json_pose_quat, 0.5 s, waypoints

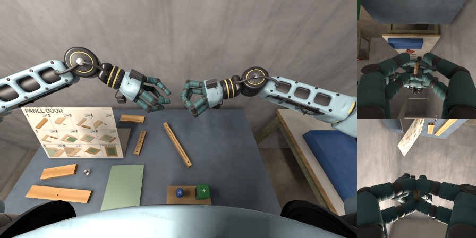R 417 -7 404, -4 95 -32, -99 -8 -11, 0, tips 19 -5 108, 19 6 108, -19 6 108, -19 -6 108. L 418 49 412, 0 -82 -57, 100 0 0, 20, tips 19 18 131, 19 -18 131, -19 -18 131, -19 18 131. Base. Head 0 55. Camera 126 0 721, 57 0 -82, 0 -100 0
{"right": {"position": [0.417, -0.007, 0.404], "rotation": [0.426, -0.617, 0.530, 0.396], "gripper": 0.000, "thumb": [0.019, -0.005, 0.108], "index": [0.019, 0.006, 0.108], "middle": [-0.019, 0.006, 0.108], "ring": [-0.019, -0.006, 0.108]}, "left": {"position": [0.418, 0.049, 0.412], "rotation": [0.326, 0.627, 0.628, -0.327], "gripper": 0.020, "thumb": [0.019, 0.018, 0.131], "index": [0.019, -0.018, 0.131], "middle": [-0.019, -0.018, 0.131], "ring": [-0.019, 0.018, 0.131]}, "base": [0.000, 0.000, 0.000], "head": [-0.002, 0.961]}

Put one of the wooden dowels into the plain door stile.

{"right": {"position": [0.417, 0.000, 0.430], "rotation": [0.456, -0.543, 0.540, 0.454], "thumb": [0.019, -0.003, 0.106], "index": [0.019, 0.003, 0.106], "middle": [-0.019, 0.004, 0.108], "ring": [-0.019, -0.004, 0.107]}, "left": {"rotation": [0.327, 0.627, 0.627, -0.326], "thumb": [0.019, 0.019, 0.131], "middle": [-0.019, -0.019, 0.131], "ring": [-0.019, 0.019, 0.131]}, "head": [0.001, 0.961]}
